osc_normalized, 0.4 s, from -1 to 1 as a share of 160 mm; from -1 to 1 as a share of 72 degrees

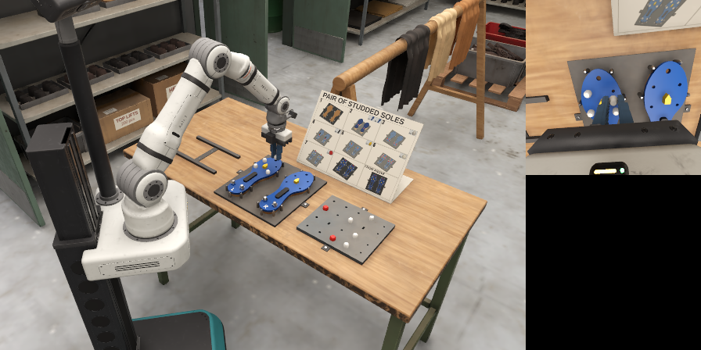R 518 322 73, 1 1 -100, 64 -77 0, 15. Base. Camera 228 -1059 1022, 14 79 -59, 99 -17 0

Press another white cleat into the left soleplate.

[-0.004, 0.002, -0.150, 0.000, 0.000, 0.000, 1.00, 0.000, 0.000, 0.000]
